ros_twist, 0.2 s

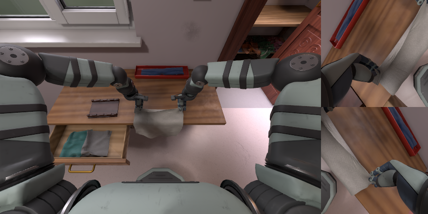R 471 -110 847, -43 0 -90, 89 14 -43, 0, tips 13 41 103, 20 45 106, 2 39 104, -10 38 102. L 473 111 847, -41 0 -91, -89 19 41, 0, tips 13 -40 101, 16 -50 105, 3 -47 104, -11 -45 102. Base. Head 0 57. Camera 125 0 1410, 54 0 -84, 0 -100 0

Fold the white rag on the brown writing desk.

right_twist: {linear: {x: 0.000, y: 0.000, z: 0.000}, angular: {x: 0.00, y: 0.00, z: 0.00}}
right_gripper: {position: 0.000}
right_thumb: {thumb_x: 0.000, thumb_y: 0.000, thumb_z: 0.000}
right_index: {index_x: 0.000, index_y: 0.000, index_z: 0.000}
right_middle: {middle_x: 0.000, middle_y: 0.000, middle_z: 0.000}
right_ring: {ring_x: 0.000, ring_y: 0.000, ring_z: 0.000}
left_twist: {linear: {x: 0.000, y: 0.000, z: 0.000}, angular: {x: 0.00, y: 0.00, z: 0.00}}
left_gripper: {position: 0.000}
left_thumb: {thumb_x: 0.000, thumb_y: 0.000, thumb_z: 0.000}
left_index: {index_x: 0.000, index_y: 0.000, index_z: 0.000}
left_middle: {middle_x: 0.000, middle_y: 0.000, middle_z: 0.000}
left_ring: {ring_x: 0.000, ring_y: 0.000, ring_z: 0.000}
cmd_vel: {linear: {x: 0.000, y: 0.000}, angular: {z: 0.00}}
head: {pan: 0.00, tilt: 0.00}
